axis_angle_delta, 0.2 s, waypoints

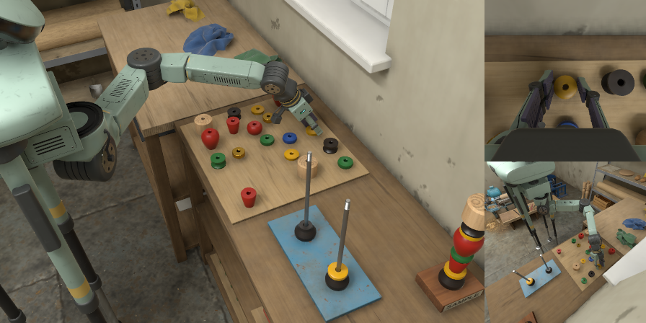R 884 51 36, 52 -4 -85, -8 -100 -1, 42. Base. Camera 217 -881 953, 30 67 -68, 89 -46 -6

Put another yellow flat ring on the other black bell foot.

position: -0.1 -0.1 0.6; rotation: -0.86 0.51 0.04 0.2; gripper: 3.4
base: 0.0 0.0 0.0
